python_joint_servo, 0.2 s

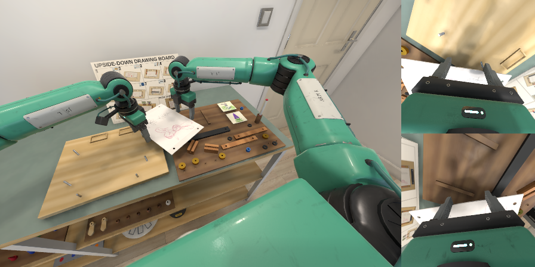R joints 100 34 -98 91 -81 88 -62, 634 -165 89, -1 1 -100, -88 -47 1, 80. L joints 94 24 -88 97 -86 91 11, 575 42 89, 1 -3 -100, 88 47 -1, 80. Torso joints 493. Base. Head -23 46. Camera 130 -32 485, 64 -27 -72, -39 -92 0
right.servo_j([1.753, 0.602, -1.715, 1.584, -1.407, 1.527, -1.089])
right.gripper.move(0.080)
left.servo_j([1.636, 0.422, -1.536, 1.695, -1.506, 1.594, 0.193])
left.gripper.move(0.080)
torso.move(0.493)
base.move(0.000, 0.000, 0.000)
head.move(-0.404, 0.797)

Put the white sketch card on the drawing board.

right.servo_j([1.759, 0.595, -1.710, 1.655, -1.385, 1.504, -0.869])
left.servo_j([1.640, 0.461, -1.539, 1.681, -1.501, 1.575, -0.006])
